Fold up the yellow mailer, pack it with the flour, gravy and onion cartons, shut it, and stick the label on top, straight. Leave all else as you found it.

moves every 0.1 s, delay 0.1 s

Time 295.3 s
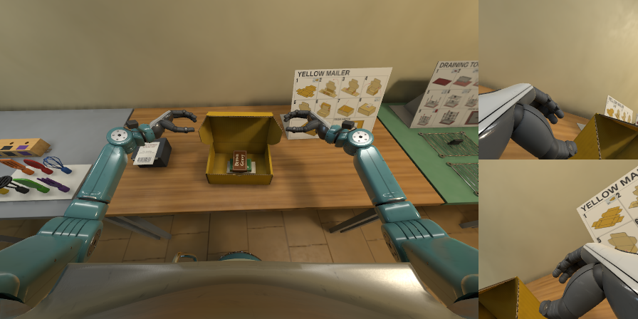C555 R543600361402521506506499600043t515518624i521576625m504576625e594596262 L456600362598521504504501400042t515482625i521425625m504425625e407597264 E500555

hold
hold
R490500499 L510500498
R480500496500501500500 L520500496
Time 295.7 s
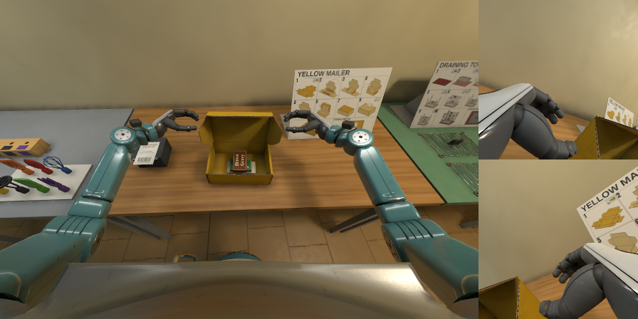C555 R543600361402521506506499600043t515518624i521576625m504576625e594596263 L457600362598521505504501400042t515482625i521425625m504425625e408597264 E500555

R476500492 L524500492
R477500490 L522500490499500500500
R477500492 L523500491
R476500494501499500500 L523500493501501500500
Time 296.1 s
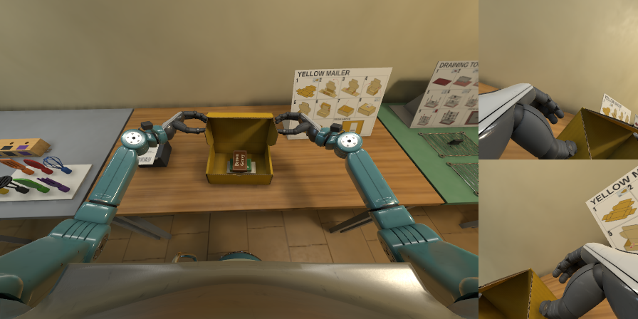C555 R532600358402521507507499600043t515518624i521576625m504576625e592599260 L468600359598521504504501400041t515481625i521425625m504425625e410600262 E500555

R481503491506497500500 L518503491507503500500
R487506487512495499500 L512506486512505501500t500501500
R493508484515493498500 L506508483515507501500
R496509482517492498500 L504509481517508501500
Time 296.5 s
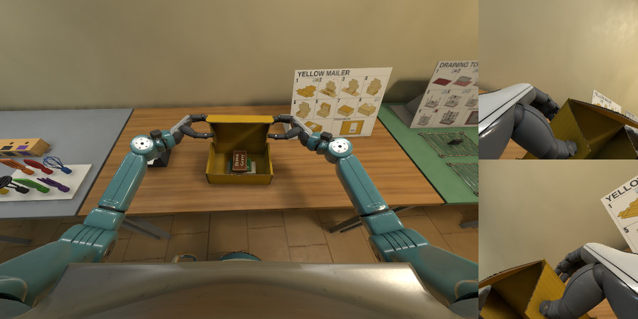C555 R526602353402522503500485599043t515518624i521576625m504576625e587602257 L473602353598522501497516401042t515482624i521425626m504424625e414603259 E500555

R497509481518492498500 L502509481518508501500
R497510481517492498500 L502509482518508502500
R498510483517492497500 L502511483517508502500
R499513485518493496500t499501500i499498500 L501513485517508503500
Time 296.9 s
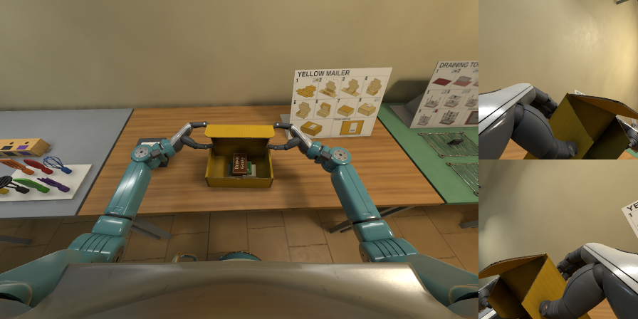C555 R525605346403524498489463592044t516518624i522577625m504576625e583605254 L474605346597524496487537408043t515482625i521423626m504424625e418605256 E500555

R499514486518493496500 L500514486518507504500
R499514486518493496500 L500514487518507504500
R499515488518493495500i500497500 L501515488518507504500i500503499
R499515490516494495500i500496500 L501514490516506504500i500504499
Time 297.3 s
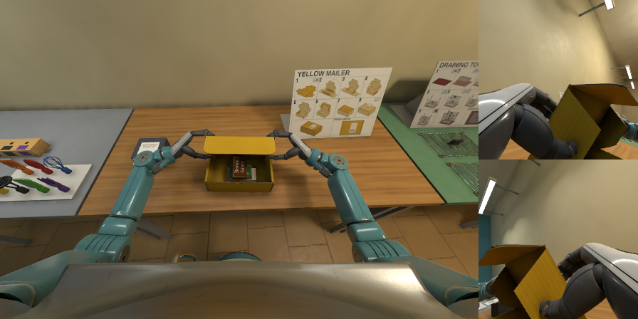C555 R525611339405530496478441578044t515518624i521577626m504576625e579606254 L474611340595530493476559423044t515482625i521423626m504424625e421606256 E500555

R499510494510496497500 L500510494510503503500t500499499
L500504498
Ri500496499 Li500503500
Lt500496500i500502500m500501500
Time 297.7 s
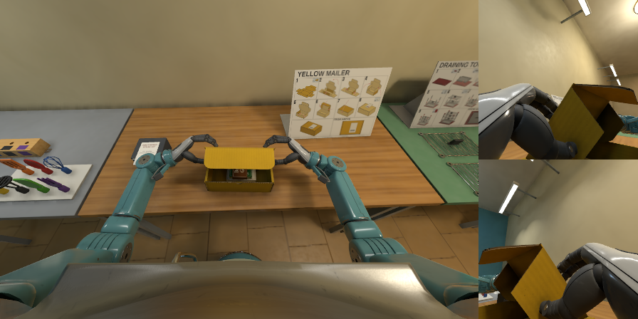C555 R525615337406534496473433569043t515518624i521576625m504576625e577606255 L474615338594534494471567431044t515483624i521424625m504424625e422606257 E500555

L500501500t500492500i500504500m500502500
R500503498499500499500 L500503498499500500500t500493500
R500505495497500499500 L500505495498500500500i499505500m500502500
R500506494497500500500i500496500 L500506494497500500500t501496499m500503499
R499506494497500500500 L501507494496500500500t501498500m500502500
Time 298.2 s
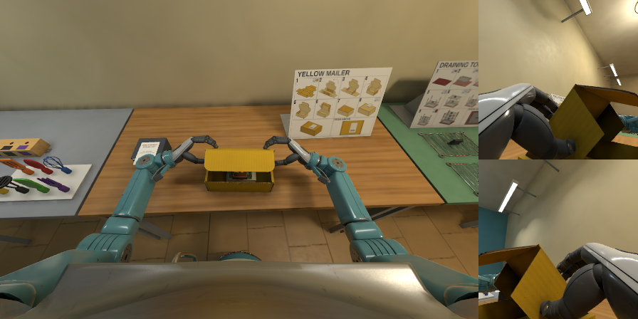C555 R525616336406535495472435571043t514518624i521575625m504576625e578607254 L474616337594534493471565430038t514478624i521425625m504426625e422606256 E500555

R499506495497500500500 L501507494496501501500t501500500i500502500
R500506495497500500500t502502500 L500507494497501501500
R500504497 L500505496498500500500t501501501
R500502499499500500500i500499499m500499500 Lt502501500i500500499
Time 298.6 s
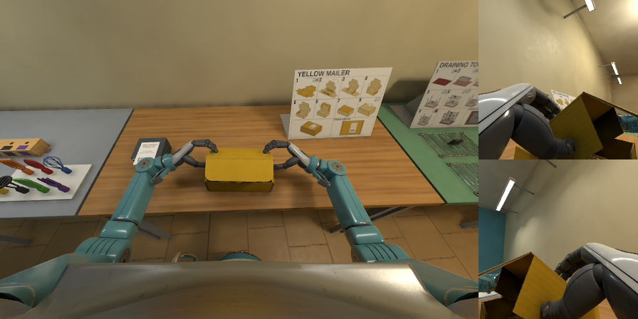C555 R525618334406534493472438573042t514518624i521573625m504576625e578607252 L474618334594534491470562428038t514478624i521427626m504425626e422607254 E500555

Lm500502499
Rt503502500i499500500 Li500499500
Lt501500500
Ri500501500m500498500 L497499500m500502500
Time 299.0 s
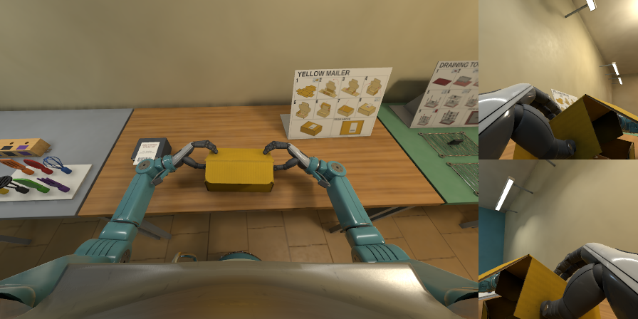C555 R525618334406534493472438573042t515518624i521574625m504576625e578607252 L474618334594534491471562427039t515480624i521426625m504424625e422607254 E500555

Rt502501500 L479495503499500501500i500501500m500501500
Ri500501500 L461491507497498501500t500501500i500500499m500501500
L465489510492495503500t500501500i500499500m500499500
Rm499497500 L480491511487493505500t500507500i500494500m500494500
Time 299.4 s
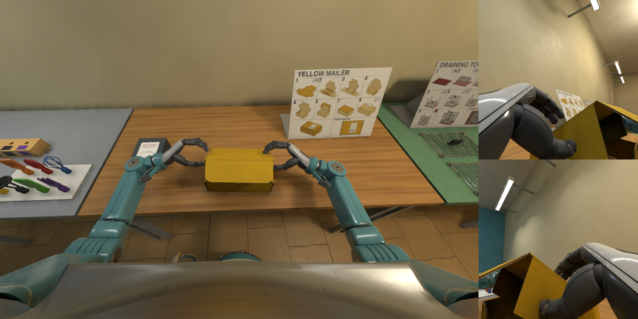C555 R525618334406534493472438573042t516519624i521575625m504577626e578607252 L462616337593536492472557423040t515480624i521426625m505425625e415605254 E500555

Rm499496499 L493492511484492506500t500511500i500489500m500490500
L498494512484491505500i500491500
L499494512484490505500e482494497
Rt500499500m500496499 L500494512484490506500e480491499
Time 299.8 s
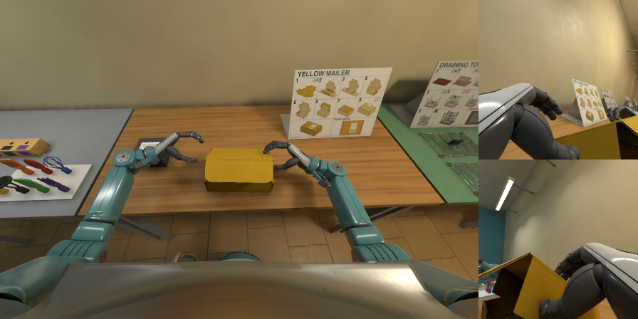C555 R525618334406534493472438573042t516519624i521575625m504577626e578607252 L460613342591542494479535409060t515490624i521416625m504415625e408603252 E500555

L500494511484491506500e482490503
Rm500496499 L500494511484491506500
Rm500495499 L500495512484491506500
Rt499500500 L500494512484491506500
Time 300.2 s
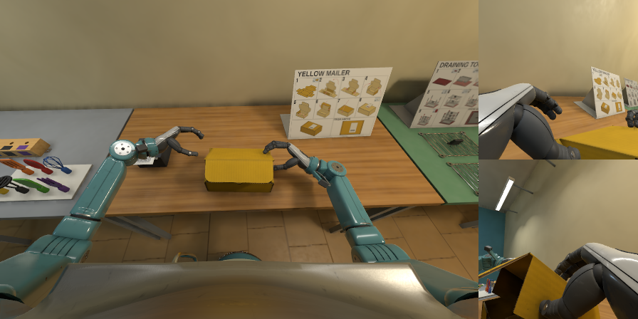C555 R525618334406534493472438573043t516518624i521575625m504576625e578607252 L460611347587549495489511401061t515491624i521415625m504415625e401598255 E500555

L500494512484490506500
L500494512484490506500
L502496511484491506500
L505497511484491506500
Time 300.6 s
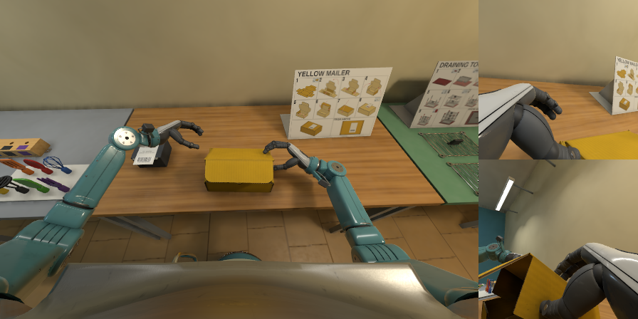C555 R525618334406534493472438573043t515518624i521575625m504576625e578607252 L460609351583555495502487401061t515491624i521415625m504415625e398593262 E500555

L509498511483491506500
Rm500495499 L512500510483491506500
L517503510484491506500
L521504509484491506500
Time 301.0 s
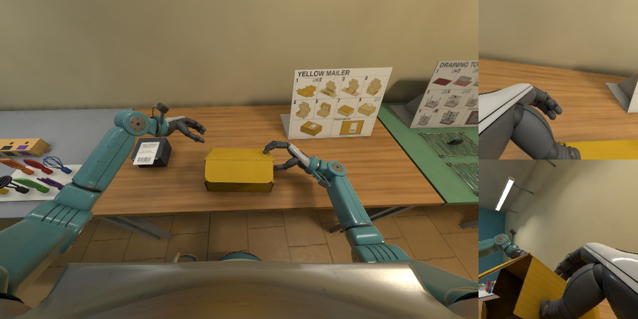C555 R525618334406534493472438573043t515518624i521575625m504576625e578607252 L465609356579560491517464408061t515491624i521415625m504415625e403590272 E500555

Rm501495499 L523505509484491506500
L524505509484491506500
L524506509484491506500
Rm500494499 L524506508484491507500
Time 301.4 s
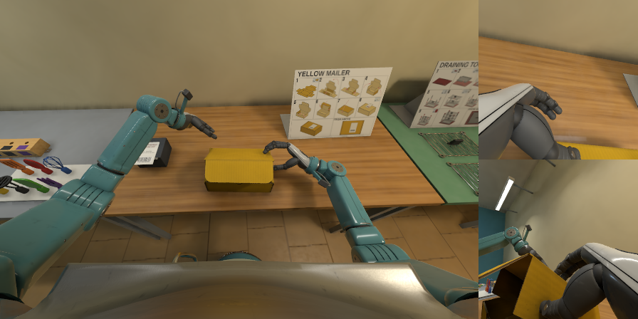C555 R525618334406534493472438573042t515518624i521575625m505576625e578607252 L473611359576564487530448420061t515491624i521415625m504415625e411587280 E500555

L525508507485491507500
L526510505486492506500
Rm499495498 L525513498490494504500
L522516492494497502500
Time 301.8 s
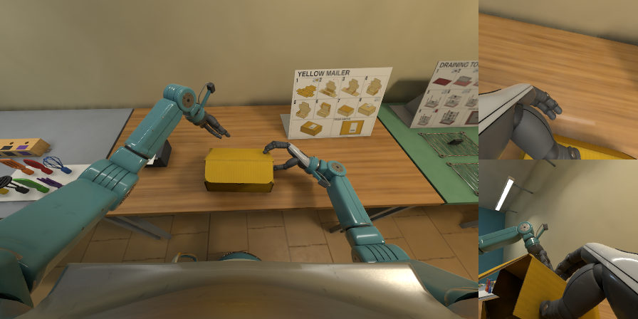C555 R525618334406534493472438573043t515518624i521575625m505575625e578607252 L485616361572567482545435439061t515491624i521415625m504415625e427582291 E500555

L518518488498499501500
L514517487
Rm500495499 L508516487
L503513489
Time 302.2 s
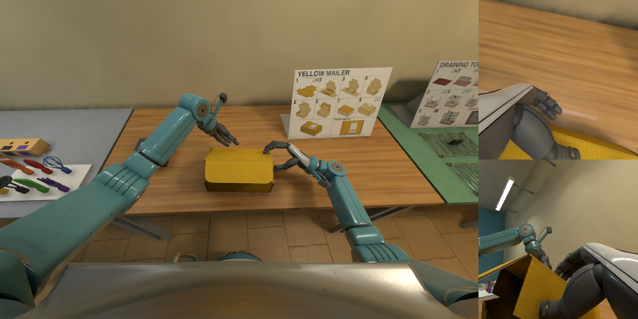C555 R525618334406534493472438573043t515518624i521575625m504575625e578607252 L491622356572567481546434441061t515491624i521415625m504415625e430585289 E500555

L500509493
hold
hold
Rt500501500
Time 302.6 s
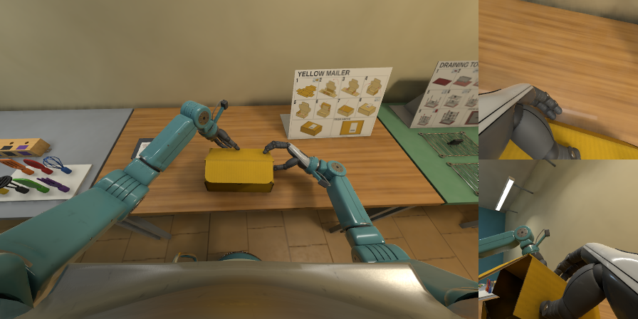C555 R525618334406534493472438573043t515518624i521575625m504575625e578607252 L491626354572567481546434441061t515491624i521415625m504415625e429588286 E500555

hold
R500501502 L500500502 B498500500
R500501505 L500500505 B495500500
R500501508 L500499508 B492500500
R500501510 L500499511 B490500500
R500501512 L500500513 B488500500
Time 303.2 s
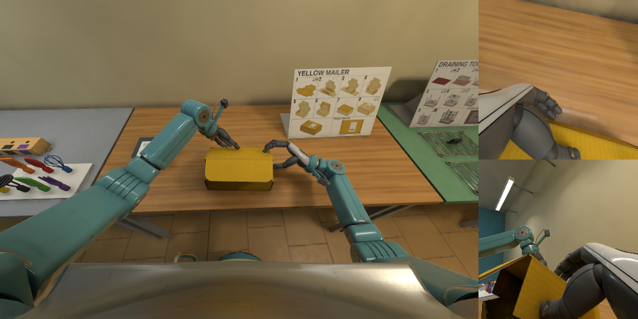C555 R525618336406534493472438573043t515518624i521575625m504575625e577606255 L491625356572567481546434441061t515491624i521415625m504415625e431586288 E500555

R500501514 L501500514 B487500500
R500501514t500502500 L500500514 B486500500
R500501514 L500500514 B486500500
R500501512m500496500 L500500512 B488500500
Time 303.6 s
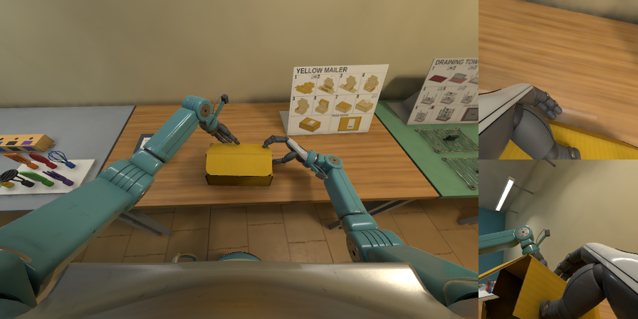C555 R525618342406534493472438573042t515518624i521575625m504575625e576604261 L491626362572567481546434441061t515491624i521415625m504415625e435582291 E500555

R500500510 L500500510 B490500500
R500500508 L500500508 B493500500
R499501504 L500500504 B496500500
L500500502
